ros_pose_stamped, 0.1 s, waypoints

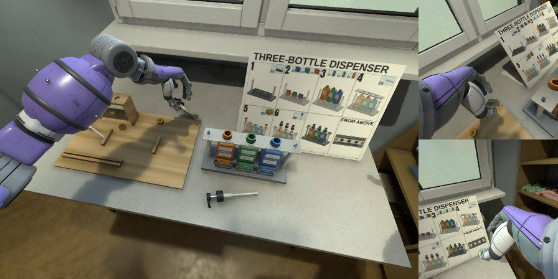R 408 -449 243, 45 45 -78, 71 -70 0, 31, tips 15 15 124, 15 78 125, 6 43 74, -10 40 66. L 568 107 175, -7 -22 -97, -89 45 -4, 34, tips 15 -22 124, 24 -70 125, 6 -72 125, -10 -40 65. Base. Head 3 54. Camera 148 4 572, 58 3 -81, 5 -100 0
right_pose: {position: {x: 0.4077, y: -0.4488, z: 0.2429}, orientation: {x: -0.869, y: -0.365, z: -0.310, w: 0.127}}
right_gripper: {position: 0.0306}
right_thumb: {thumb_x: 0.0147, thumb_y: 0.0150, thumb_z: 0.1242}
right_index: {index_x: 0.0152, index_y: 0.0778, index_z: 0.1253}
right_middle: {middle_x: 0.0063, middle_y: 0.0435, middle_z: 0.0740}
right_ring: {ring_x: -0.0100, ring_y: 0.0403, ring_z: 0.0658}
left_pose: {position: {x: 0.5681, y: 0.1069, z: 0.1752}, orientation: {x: 0.518, y: -0.847, z: 0.077, w: 0.088}}
left_gripper: {position: 0.0342}
left_thumb: {thumb_x: 0.0153, thumb_y: -0.0221, thumb_z: 0.1240}
left_index: {index_x: 0.0236, index_y: -0.0703, index_z: 0.1254}
left_middle: {middle_x: 0.0058, middle_y: -0.0724, middle_z: 0.1249}
left_ring: {ring_x: -0.0097, ring_y: -0.0402, ring_z: 0.0652}
base: {forward: 0.0000, left: 0.0000, turn_left: 0.000}
head: {pan: 0.051, tilt: 0.948}

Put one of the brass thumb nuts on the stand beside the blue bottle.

right_pose: {position: {x: 0.4084, y: -0.4489, z: 0.2430}, orientation: {x: -0.869, y: -0.366, z: -0.309, w: 0.128}}
right_gripper: {position: 0.0302}
right_middle: {middle_x: 0.0063, middle_y: 0.0434, middle_z: 0.0736}
right_ring: {ring_x: -0.0100, ring_y: 0.0403, ring_z: 0.0659}
left_pose: {position: {x: 0.6135, y: 0.1993, z: 0.0852}, orientation: {x: 0.438, y: -0.899, z: 0.014, w: 0.016}}
left_gripper: {position: 0.0353}
left_thumb: {thumb_x: 0.0153, thumb_y: -0.0214, thumb_z: 0.1242}
left_index: {index_x: 0.0236, index_y: -0.0723, index_z: 0.1254}
left_middle: {middle_x: 0.0058, middle_y: -0.0721, middle_z: 0.1251}
left_ring: {ring_x: -0.0097, ring_y: -0.0402, ring_z: 0.0667}
base: {forward: -0.0005, left: 0.0001, turn_left: 0.000}
head: {pan: 0.049, tilt: 0.946}
